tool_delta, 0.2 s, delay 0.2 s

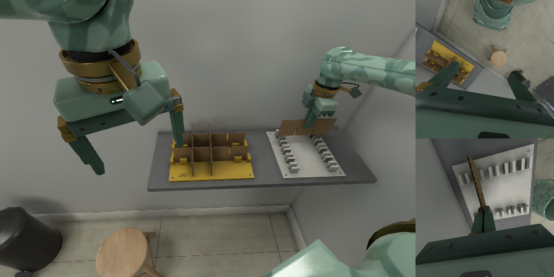R 344 435 494, 0 100 0, 5 0 -100, 2. L -102 220 188, 0 100 0, -90 0 -44, 110. Base. Camera 547, 0 72 70, 100 0 0

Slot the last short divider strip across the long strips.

R430503434499500516498 L500500500 B500500500
